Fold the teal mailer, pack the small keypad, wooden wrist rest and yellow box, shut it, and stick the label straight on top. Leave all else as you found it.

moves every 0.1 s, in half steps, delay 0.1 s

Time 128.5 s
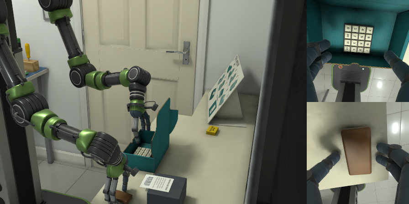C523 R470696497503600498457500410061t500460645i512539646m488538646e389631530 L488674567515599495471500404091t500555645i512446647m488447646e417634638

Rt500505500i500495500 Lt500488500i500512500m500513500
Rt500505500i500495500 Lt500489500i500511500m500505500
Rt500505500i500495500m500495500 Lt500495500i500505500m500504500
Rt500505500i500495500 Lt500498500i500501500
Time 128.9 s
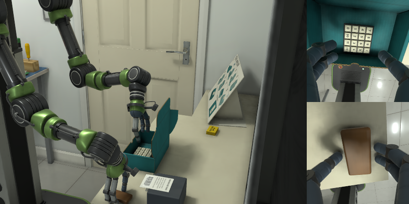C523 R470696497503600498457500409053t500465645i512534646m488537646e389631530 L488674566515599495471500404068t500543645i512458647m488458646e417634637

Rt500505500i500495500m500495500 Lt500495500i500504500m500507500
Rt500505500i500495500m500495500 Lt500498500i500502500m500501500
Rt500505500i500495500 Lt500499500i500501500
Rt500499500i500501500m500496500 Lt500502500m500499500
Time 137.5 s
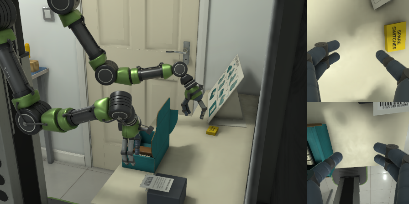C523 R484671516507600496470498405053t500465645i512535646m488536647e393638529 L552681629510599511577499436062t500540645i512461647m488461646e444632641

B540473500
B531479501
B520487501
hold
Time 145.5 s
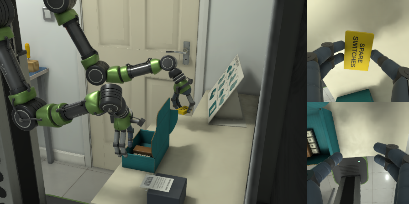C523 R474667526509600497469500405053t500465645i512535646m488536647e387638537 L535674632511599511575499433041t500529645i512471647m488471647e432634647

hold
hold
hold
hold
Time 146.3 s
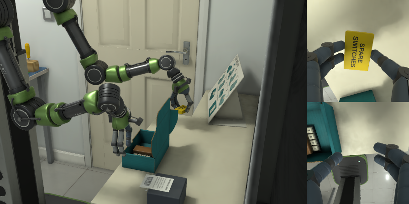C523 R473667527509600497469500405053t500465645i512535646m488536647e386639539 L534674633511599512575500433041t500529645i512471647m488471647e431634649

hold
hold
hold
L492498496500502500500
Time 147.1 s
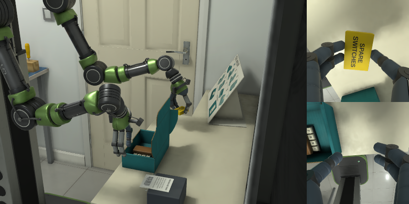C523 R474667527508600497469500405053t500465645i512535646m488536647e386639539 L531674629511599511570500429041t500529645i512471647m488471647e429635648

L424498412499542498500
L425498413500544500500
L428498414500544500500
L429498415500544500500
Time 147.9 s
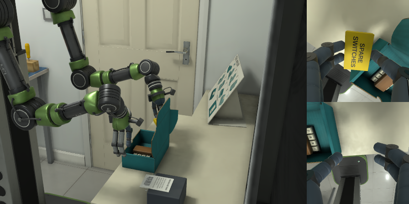C523 R474667527508600497469500405053t500465645i512535646m488536647e386639539 L507673599516599504526500403041t500529645i512471647m488471647e415639644

L442498419500542500500
L444498419501542502500
L449498419500544503500
L452498419498544501500
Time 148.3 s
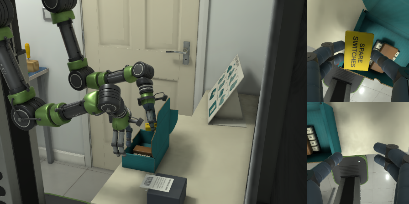C523 R474667527508600497469500405053t500465645i512535646m488536647e386639539 L497673585517599500501500400041t500529645i512471647m488471647e414640642

L455498417498544501500
L460498420500540500500
L472496444500528500500
L486496471
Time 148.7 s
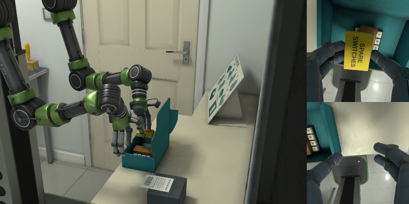C523 R474667527508600497469500405053t500465645i512535646m488536647e386639539 L490673570516599496476500403041t500529645i512471647m488471647e416638637

hold
hold
L498498501498500501500
hold
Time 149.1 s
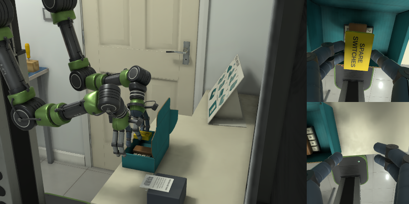C523 R474667526508600497469500405053t500465645i512535646m488536647e386639539 L488673566515599495470500405041t500529645i512471647m488471647e417638636

L498500501
hold
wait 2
L501500504
hold
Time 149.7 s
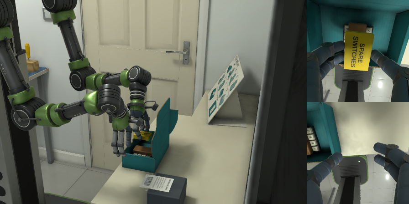C523 R474667526508600497469500405053t500465645i512535646m488536647e386639539 L488673566515599495470500405041t500529645i512471647m488471647e417638636

hold
hold
hold
L500524500
L502548499
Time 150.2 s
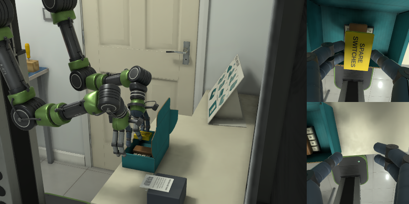C523 R474667527508600497469500405053t500465645i512535646m488536647e386639539 L488673567515599495470500405041t500529645i512471647m488471647e417638636

L502566499
L503564500
L503552500
L501536502
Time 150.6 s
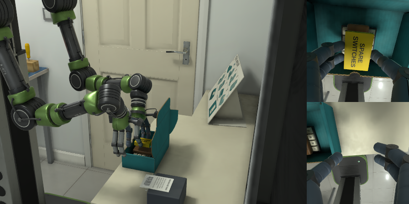C523 R474667527508600497469500405053t500465645i512535646m488536647e386639539 L489683566515599495470500405041t500529645i512471647m488471647e416638636

L500520500
L498508501
hold
hold
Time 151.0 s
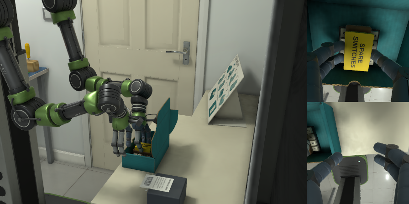C523 R474667527509600497469500405053t500465645i512535646m488536647e386639539 L489687566515599495470500405041t500529645i512471647m488471647e416638636

R512486499497488490500t500502500i500499500m500498500 L498500501t500499500i500501500m500501500
R524474495496476478500i500498500 Lt500500501i500500501m500500501
R533462494496468471500t500501500i500499500 L498498501t500502500i500498500m500498500
R532460497495466469500t500502500i500498500m500498500 L498492501t500503500i500497500m500497500
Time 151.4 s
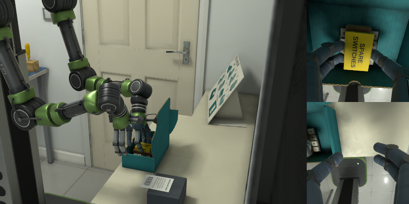C523 R475666526514599497475501403051t500466645i512534646m488535647e386638538 L489687566515599495470500405042t500529646i512471647m488470647e416638636

R529460496494468467500t500500501i500499500m500499500 L497470502t500504500i500496500m500496500
R526462499495468466500 L495444504t500505500i500495500m500496500
R526462496495466466500t500499500 L495426506500502497500t500504500
R530462493495466466500 L499424513499506496500
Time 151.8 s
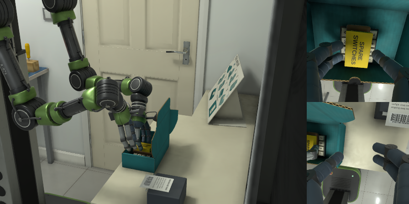C523 R482659525533594499494501400050t500466646i512533646m488533647e387638537 L489683566515599495470500405050t500533646i512467647m488467647e416638636

R536460492495466466500 L512428523497512490500
R536458492495468466500 L527434535494520485500t500501500
R535454494494468467500 L538436546492526479500
R531452495494468467500 L546436553490530475500
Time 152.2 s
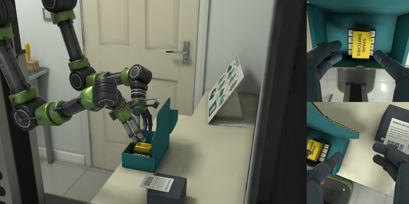C523 R488652524551586505515497401050t500466645i512533646m488533647e389637535 L491671569520598492464500407054t500536646i512465647m488465647e417638637

R528448497493468466500 L549434561490532473500
R525450497494470467500 L554432565489534471500
R516464501495478476500 L561432567489534471500
L566434568487534472500
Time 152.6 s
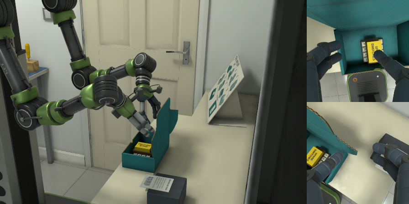C523 R494644523565575513532489406050t500466645i512533646m488533647e392636533 L500660579532593481447501415054t500536646i512465647m488465647e418638640

L567442563489534474500
L564450555490534473500
L557458545490534473500
L551462540490532473500
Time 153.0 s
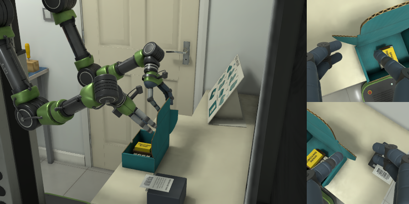C523 R495642523568572516536486408050t500466645i512533646m488533647e392635532 L512650589541585467431505427054t500536646i512465647m488465647e425636644

L544464535490532473500
L538468529490530473500
L524478520493522480500
hold
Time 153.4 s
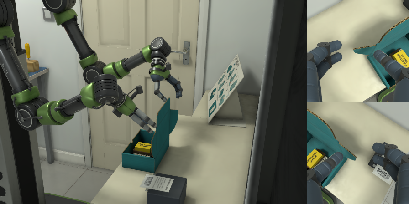C523 R495641523568572515536486408050t500466645i512533646m488533647e392636532 L520643595547575454420514441054t500536646i512465647m488465647e431634646

hold
hold
hold
hold
hold
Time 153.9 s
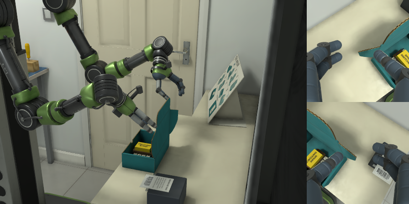C523 R495642523568572515536486408050t500466645i512533646m488533647e392636532 L522642596548572450418516445054t500536646i512465647m488465647e432634647

L499498498
hold
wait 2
R504528509499494506500 L496528491504508505500t500499500i500501500m500501500
R510558520495488511500 L496556484509514509500t500497499i500502499m500502499
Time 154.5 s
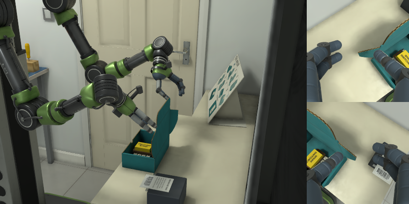C523 R495642524568572515536486408050t500466645i512533646m488533647e392636532 L522642596548572450418516445054t500536646i512465647m488465647e432634647

R513574525491484514500 L495574476513516508500t500499500i500501500m500501500
R513572525489484513500 L495572476516514506500t500498500i500502500m500502500
R511562522491486511500 L495562476513512505500t500500501i500501500m500501500
R507552520494490512500 L495550479512512506500
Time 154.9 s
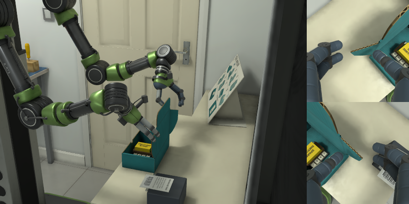C523 R497654527561577518545485412050t500466645i512533646m488533647e395635533 L521654592540578452413516454050t500534645i512466647m488467647e433633645

R503534515496494508500 L495532486
hold
hold
hold
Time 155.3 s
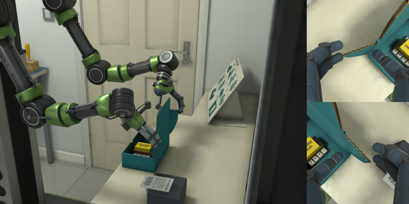C523 R498660530557580518549485414050t500466645i512533646m488533647e396634534 L521660589536581453410516459050t500535646i512467647m488467646e435632643

hold
Rt500505500i500495500m500495500 Lt500494499i500505500m500505500
L498500501
Rt500505500i500495500m500495500 Lt500494500i500505500m500505500
Rt500505500i500495500m500494500 Lt500495500i500505500m500499500
Rt500505500i500495500m500494500 Lt500495500i500505500m500499500
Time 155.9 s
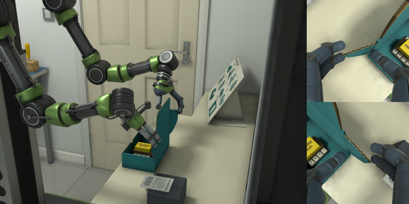C523 R498660530557580518549485414042t500470645i512528646m488529647e396634534 L521660590536581453410516458041t500529645i512471647m488471647e435632643

Rt500505500i500495500m500494500 Lt500495500i500505500
Rt500505500i500495500m500494500 Lt500495500i500505500
Rt500505500i500495500m500494500 Lt500495500i500505500
Rt500505500i500495500m500499499 Lt500495500i500505500
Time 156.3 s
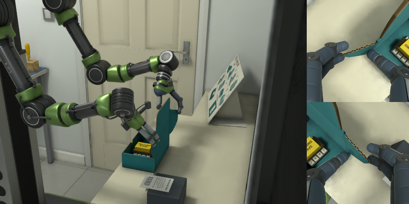C523 R498660530557580518549485414030t500476645i512523646m488523647e396634534 L521660590536581453410516458033t500524646i512477647m488469647e435632643

Rt500505500i500495500m500500499 Lt500495500i500505500
Rt500505500i500495500 Lt500494500i500505500
Rt500505500i500495500 Lt500494500i500505500
Rt500505500i500495500 Lt500494500i500505500
